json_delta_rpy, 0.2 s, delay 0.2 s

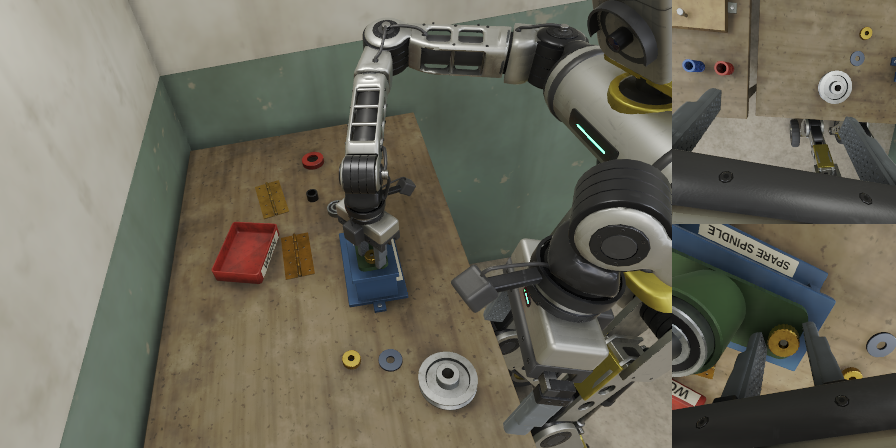R 439 -100 893, -1 -4 -100, -50 86 -3, 35. L 387 310 1168, 27 -7 -96, -26 -97 0, 110. Base. Camera 543 540 1648, -5 -70 -71, -97 21 -14

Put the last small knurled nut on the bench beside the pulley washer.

{"right": {"position": {"x": -0.1, "y": 0.0, "z": 0.0}, "rotation": {"roll": 0.0, "pitch": -0.3, "yaw": -2.6}, "grip": 0.00}}
